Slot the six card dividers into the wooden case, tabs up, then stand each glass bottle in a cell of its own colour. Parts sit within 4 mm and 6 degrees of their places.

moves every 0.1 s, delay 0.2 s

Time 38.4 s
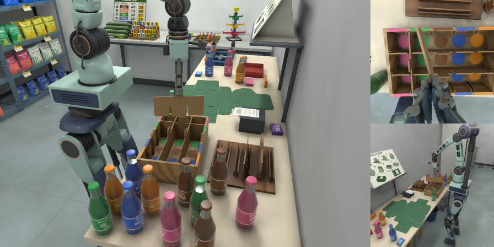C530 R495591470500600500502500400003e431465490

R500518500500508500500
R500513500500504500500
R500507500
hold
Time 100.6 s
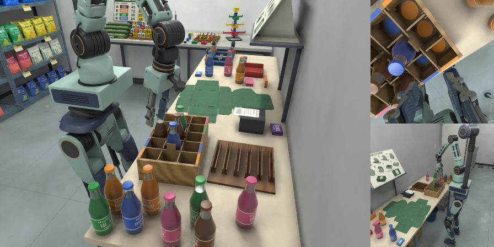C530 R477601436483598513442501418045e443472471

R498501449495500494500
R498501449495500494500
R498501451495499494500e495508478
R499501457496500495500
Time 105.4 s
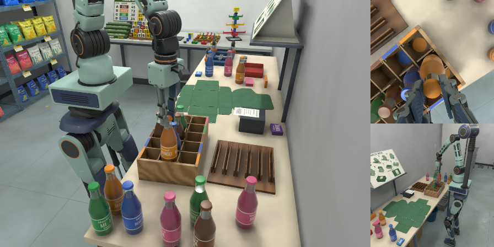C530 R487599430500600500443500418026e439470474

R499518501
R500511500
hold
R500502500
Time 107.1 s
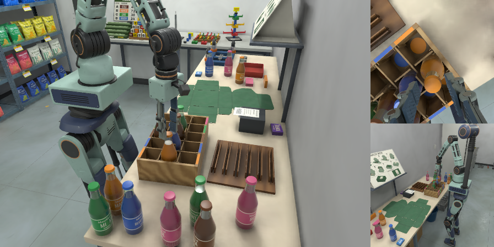C530 R487606430500600500443500418045e443472470

R463496462504500505500
R461504461503500505500
R462506461503500505500
R460506461503500505500
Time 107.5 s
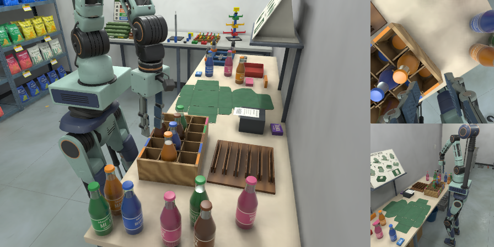C530 R473598417494600505443500418045e438471467

R462507462502500505500
R467506467502500505500
R473505473502500504500
R482507482
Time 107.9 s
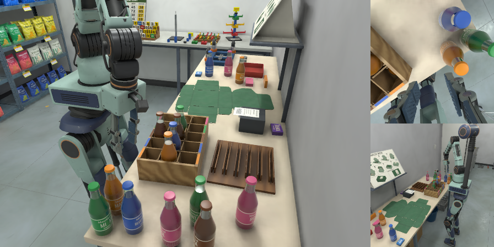C530 R456600399487599510443500418045e438476456

R491508491
R498505498
hold
R500500500500500501500
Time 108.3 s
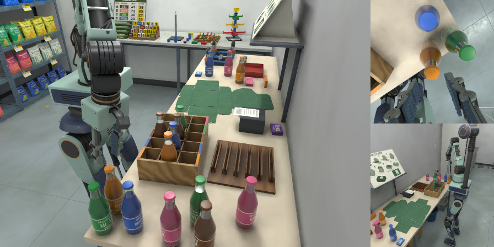C530 R448603391484598512443500418045e438480449

hold
hold
R500509500
R500517500
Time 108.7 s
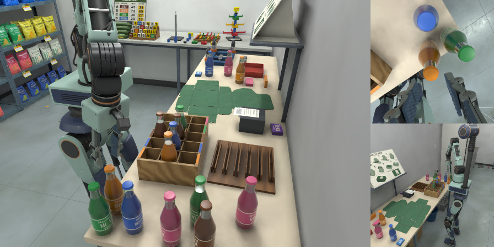C530 R448604391483598512443500418045e439481449

R500521500
R500521500
R500516501
R500510500500500499469
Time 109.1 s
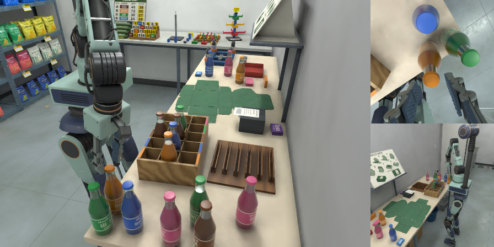C530 R448610391483598512443500418045e440483446

R500505500
R500503500
hold
hold
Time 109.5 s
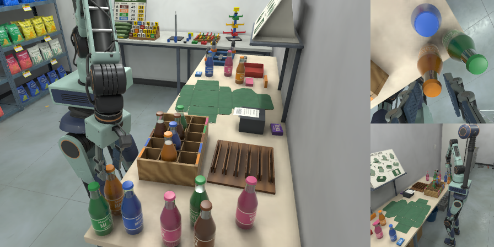C530 R448615391484598512442500418042e441485443

hold
hold
hold
R500488500
R500474500
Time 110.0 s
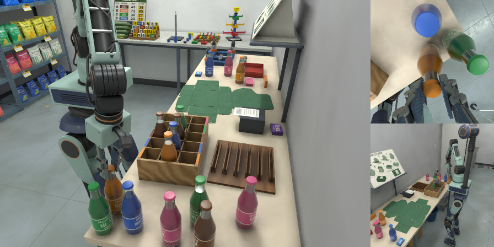C530 R448615391484598512443500418026e441485443

R501459501499500500500
R502451504
R506450511
R511455520
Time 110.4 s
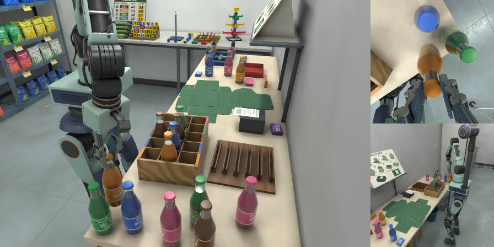C530 R448602391484598511443500418026e439481448

R517464530
R521473537
R524481541
R525487544
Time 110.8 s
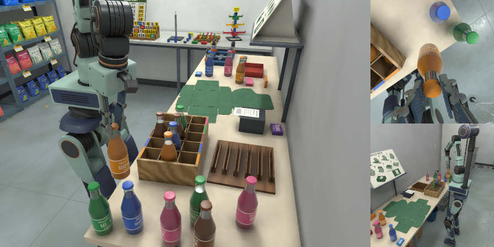C530 R454584402484598511443499418026e434472462

R525491544
R524493543
R521494538
R517495531
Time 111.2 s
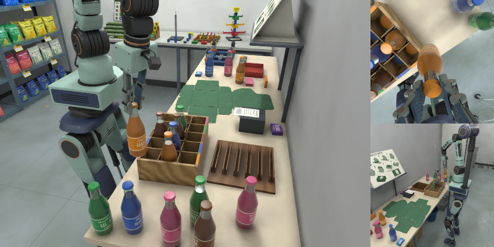C530 R465579421483598511443499418026e431468474

R511500519
R506505509
R502504503
hold
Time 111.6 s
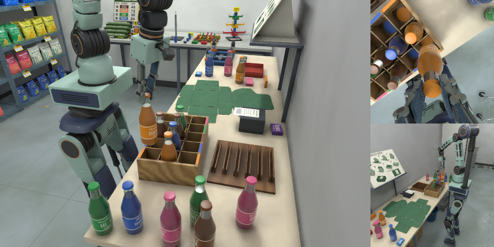C530 R471578433484598511443500418026e430466480

R500499500
hold
R500501499
R500509499
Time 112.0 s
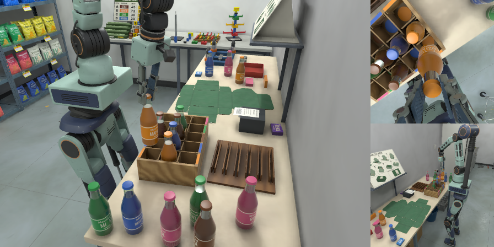C530 R472579433484598511443500418026e430466480

R500518499
R499522500
R500523500
R500525500
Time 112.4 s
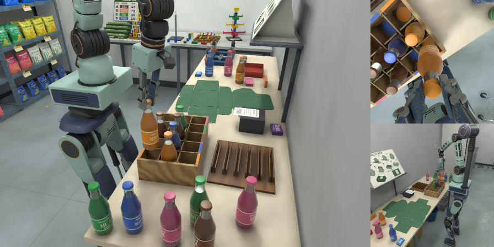C530 R472583433484598511443500418026e432467478

R500527500
R500531500e512508483
R500535501
R500533500
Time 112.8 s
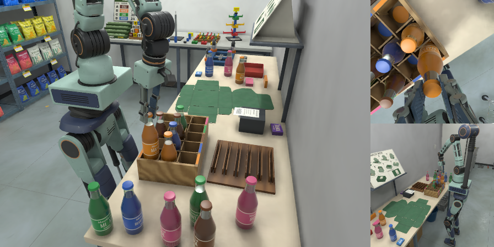C530 R472597433484598511442500418026e437469473

R500527500
R500518500
R500510500
R500504500
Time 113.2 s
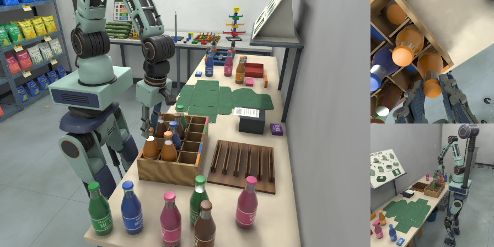C530 R472611433484598512442500418026e444474466

hold
hold
R500502501500500500519
hold
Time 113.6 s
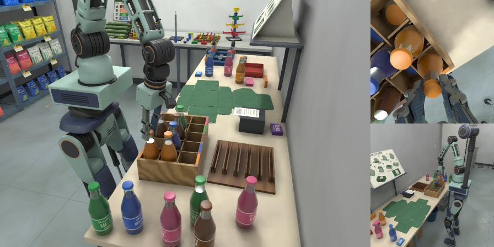C530 R472612432484598511442500418026e445475464

R500500500
R500498500
R500497500
R500496500
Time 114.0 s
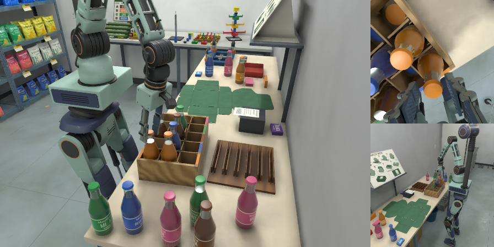C530 R472612433484598512442500418045e445475464

R500487499
R503477496
R513476483499500499500
R524482468498500497500
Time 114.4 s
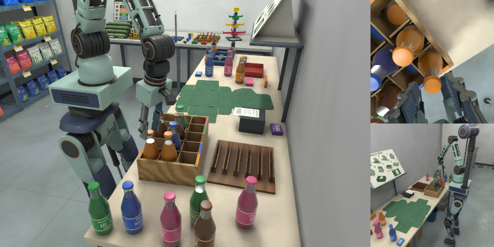C530 R472608432484598511442500418045e444474466

R530490460498500497500
R531495458497500496500
R531499458497500496500
R531500457497500496500
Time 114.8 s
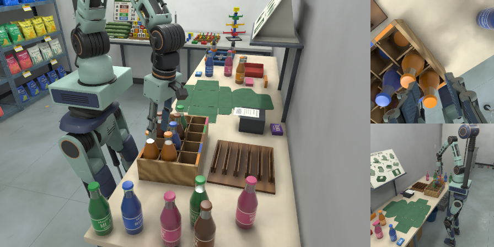C530 R482601418488599509443500418045e445475464

R532502457497500495500
R531502459496500495500
R531501458496500495500
R530501459497500496500
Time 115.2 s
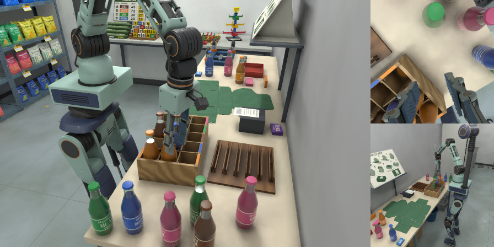C530 R496601400494600505443500418045e451483454

R527501464497500496500
R522502472497500497500
R514504483498500498500
R507507491
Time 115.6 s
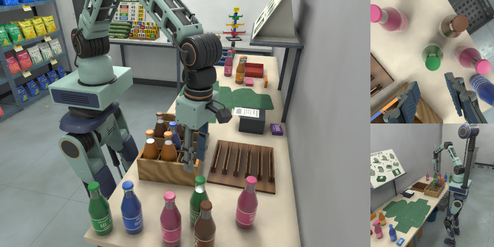C530 R508601383499600501442500418045e458493445

R502505497499500499500
hold
hold
R500500500
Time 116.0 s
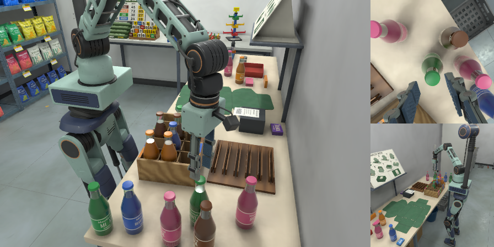C530 R511603379500600500443500418045e460498441

R500502500
R500509500
R500517500
R500522500
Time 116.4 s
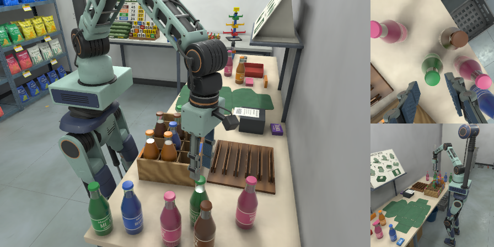C530 R511604379500600500443500418045e460498442

R500521500
R500516500
R500510500499500499469
R500505500
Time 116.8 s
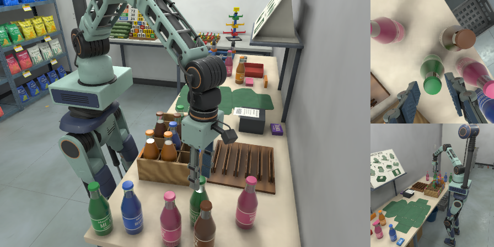C530 R511613379500600500442500418045e462501440

R500502500500500500500
hold
hold
hold
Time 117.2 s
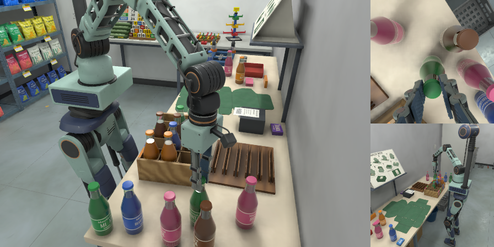C530 R511615379501600499442500418026e462502439

hold
hold
R500489500
R500475500
R500459501
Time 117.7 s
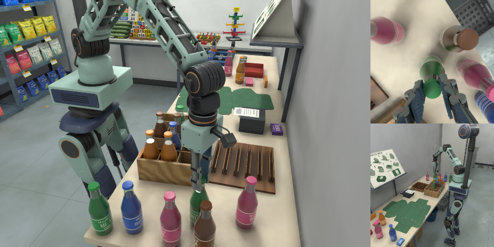C530 R511615379500600499443500418026e462502439

R500450505
R501449514
R501456525
R500466537
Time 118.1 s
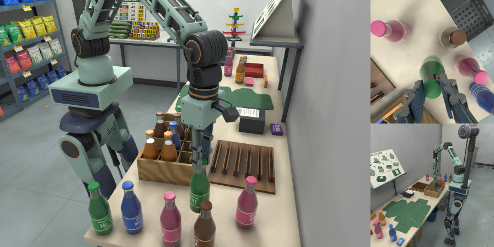C530 R511597381501600499442500418026e459495443

R500475545
R500484550
R501490551
R501494551
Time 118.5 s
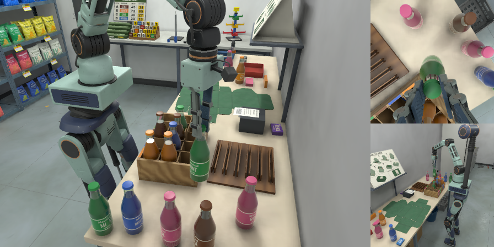C530 R511584395501600499442499418026e454483456

R500495552
R500495552
R500495552
R501496551
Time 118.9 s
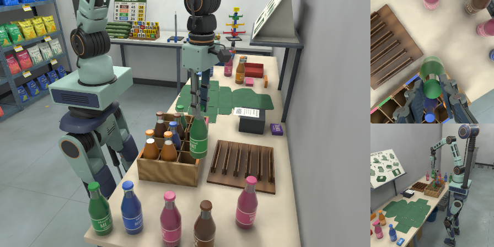C530 R511581418501600499442499418026e448475469

R501496551
R500495552
R500495552
R501496552
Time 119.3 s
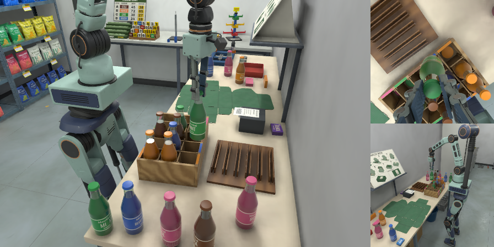C530 R512579444501600499443500418026e442470479

R501496550
R501496544
R500497535
R500502522
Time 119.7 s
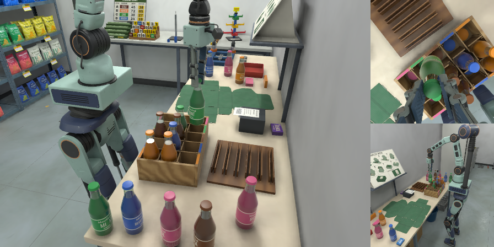C530 R512578464501600499442500418026e437467487

R500505511
R500504503
hold
R500499500
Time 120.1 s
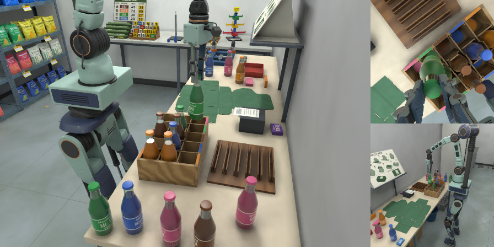C530 R512579475501600500442500418026e436466489

hold
R500501500
R500509500
R500517500500500499500
R500522500
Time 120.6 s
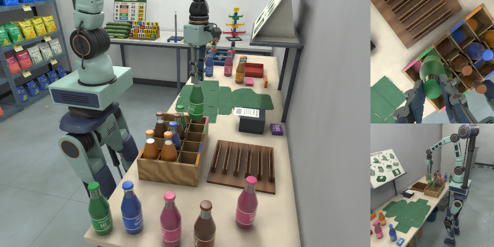C530 R513580475501600500442500418026e437467489

R500523500
R500524500
R501526500
R500532500e520509490
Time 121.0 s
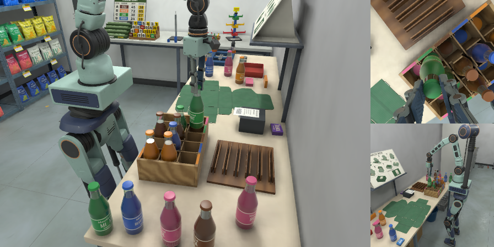C530 R513590475501600500442501418026e441468488

R500536500
R499533500
R500525501
R500517500
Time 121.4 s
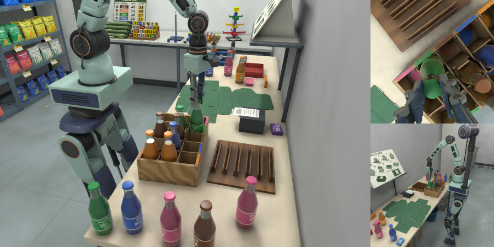C530 R513605475501600500442500418026e450472484

R500511499
hold
R499502500
R499502500
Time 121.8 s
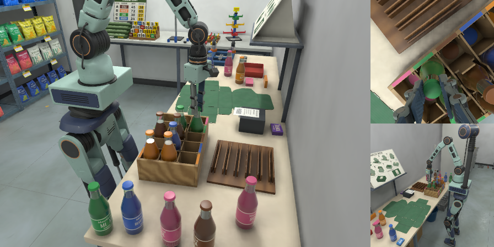C530 R513612475502600500442501418026e456475482

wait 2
R498501500
R497501500
R497501501
hold
R498501500
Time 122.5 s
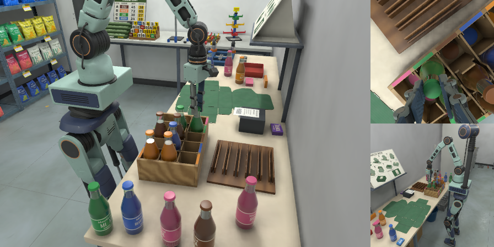C530 R513612475502600500442501418026e455475483

hold
R498502500500500501519
R498501500
R499500500
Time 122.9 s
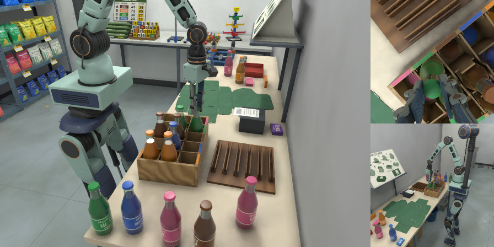C530 R513612475502600500442501418026e455474483

R500498500
hold
R500498500
R500496500
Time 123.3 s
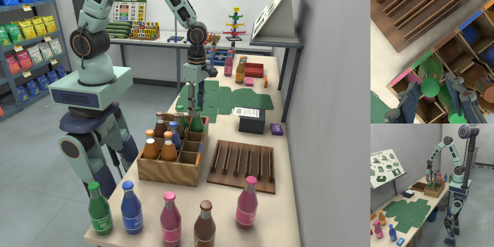C530 R512612475501600499442500418045e455475483

R500486500
R498477497
R491475483
R485478468
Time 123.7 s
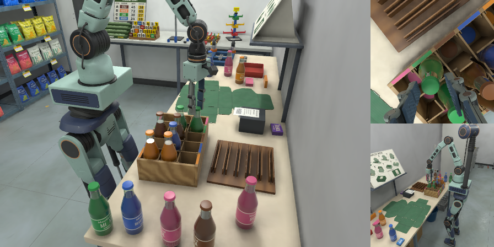C530 R512609475501600499442500418045e453473483

R480488458
R478497454
R478501453
R478501453
